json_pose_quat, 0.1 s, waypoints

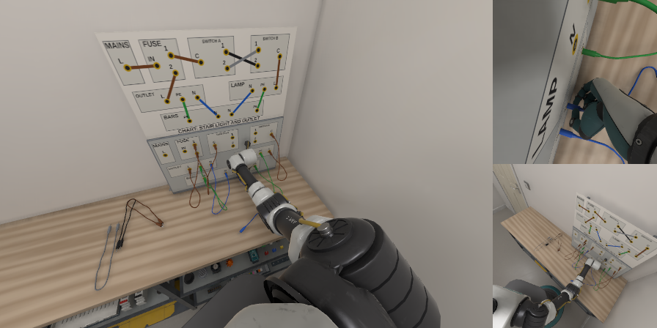R 590 -442 64, 67 38 -64, -30 -65 -70, 0, tips 15 37 105, 19 57 109, 7 45 63, -11 44 55, -22 42 51. Base. Head -41 43. Camera 54 -60 750, 55 -48 -68, -66 -75 0
{"arm": {"position": [0.590, -0.442, 0.064], "rotation": [0.316, -0.861, 0.279, -0.285], "gripper": 0.000, "thumb": [0.015, 0.037, 0.105], "index": [0.019, 0.057, 0.109], "middle": [0.007, 0.045, 0.063], "ring": [-0.011, 0.044, 0.055], "little": [-0.022, 0.042, 0.051]}, "base": [0.000, 0.000, 0.000], "head": [-0.716, 0.747]}

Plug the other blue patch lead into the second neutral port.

{"arm": {"position": [0.586, -0.444, 0.068], "rotation": [0.315, -0.860, 0.277, -0.291], "gripper": 0.006, "thumb": [0.014, 0.031, 0.107], "index": [0.018, 0.061, 0.109], "ring": [-0.010, 0.043, 0.056], "little": [-0.022, 0.041, 0.051]}, "head": [-0.718, 0.747]}
